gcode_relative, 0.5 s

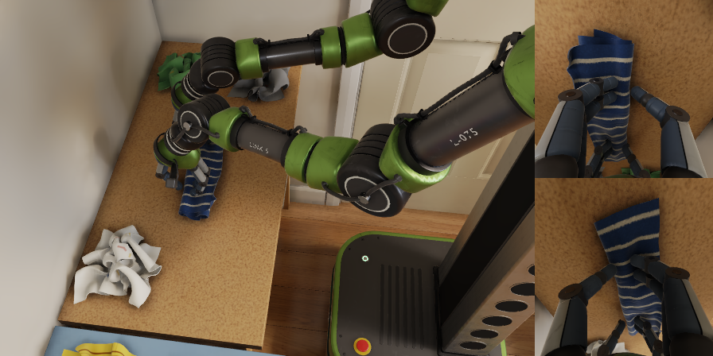R 591 -135 791, -1 0 -100, -100 1 1, 20, tips 0 -19 146, 12 17 147, -12 20 148. L 592 5 789, 0 1 -100, 100 0 0, 18, tips 0 18 145, 12 -17 147, -12 -17 147. Base. Camera 310 586 1697, 10 -56 -82, -99 -14 -3

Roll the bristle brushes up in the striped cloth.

T1 G91 G1 X20.9 Y0.2 Z1.9 A0.0 B0.0 C0.0 S17.3
T1 M100 (middle) 0.0 -1.0 0.0
T2 G91 G1 X21.0 Y0.1 Z-1.0 A0.0 B0.0 C0.0 S18.2
